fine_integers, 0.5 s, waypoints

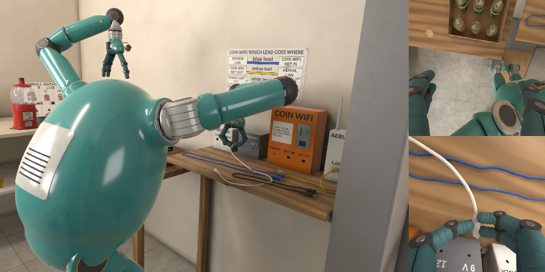R 527 -128 887, 8 7 -99, -26 96 5, 5, tips 0 -13 130, 12 8 131, -12 10 131. L 276 333 1167, 0 0 -100, 0 -100 0, 126, tips 0 75 145, 12 -74 147, -12 -74 147. Base. Camera -534 -771 1209, 78 59 -22, 61 -79 4
52669,-12811,88665,-3997,30292,948,464,0,-1256,12991,1152,833,13053,-1151,1003,13101,27609,33303,116660,-31405,0,3,12610,0,7514,14545,1151,-7406,14654,-1151,-7407,14654,0,0,0

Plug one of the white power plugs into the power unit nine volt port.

58038,-11797,86510,1518,30331,638,0,0,-155,12292,1151,34,12553,-1152,-48,12501,27581,33308,116656,-31415,0,-3,12610,0,7514,14544,1151,-7407,14654,-1152,-7407,14654,16,2,6
